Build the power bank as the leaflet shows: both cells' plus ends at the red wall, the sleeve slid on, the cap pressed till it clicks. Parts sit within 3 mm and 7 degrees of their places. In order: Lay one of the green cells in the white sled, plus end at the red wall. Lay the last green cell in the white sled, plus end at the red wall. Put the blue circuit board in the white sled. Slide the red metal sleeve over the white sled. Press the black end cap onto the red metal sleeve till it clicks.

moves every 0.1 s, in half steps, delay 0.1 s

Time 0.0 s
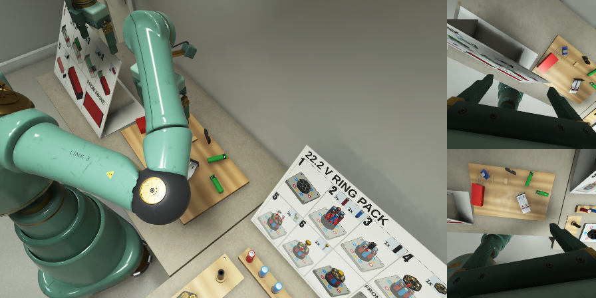C556 R466641367500600500582500443110e475609299 L409646436500600499582500443110e343595465

hold
B499498500
B497493499
L501498498 B495487497
R502500494 B493480496
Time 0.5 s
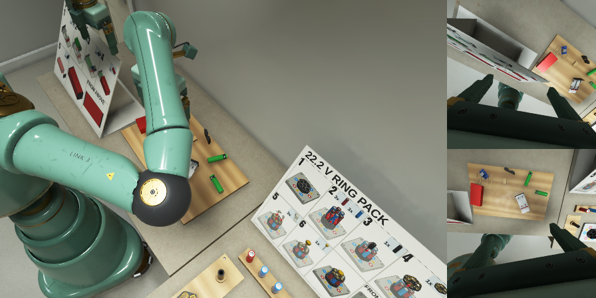C556 R469641363500600500582500442110e477609296 L412646433500600499582500443110e345595462

B491474495
L501500496 B489470494
B487466493
B486463493
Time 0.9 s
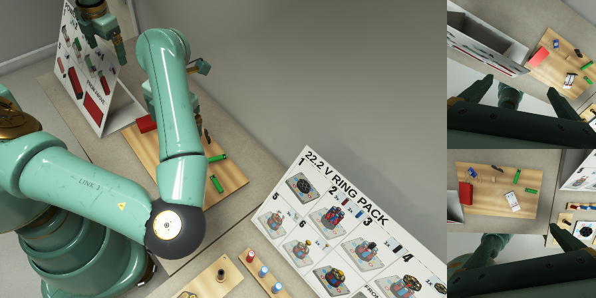C556 R476641350500600500581500441110e484609282 L421646421500600499581500441110e355595451

B486462493
B486463493
B487464493
B488466493
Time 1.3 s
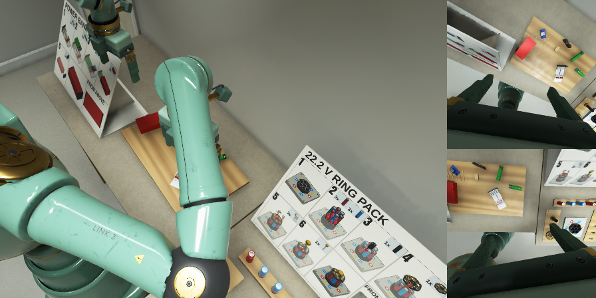C556 R487641331500600500579500439110e492609265 L434646403500600499579500439110e367595436

B489471494
B491476496
B493481497
B496488498
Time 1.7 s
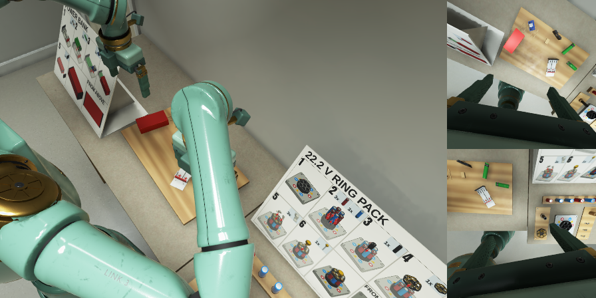C556 R493641321499600500579500438110e498609253 L440646394499600499579500438110e375595427

B498495499
hold
B500499499
B500498499
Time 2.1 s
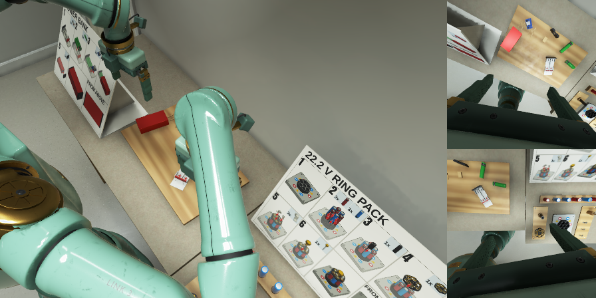C556 R493640320500600500578500438110e498609252 L441646393500600499579500438110e376595425

B499497500
B498496500
B498496499
B498495499
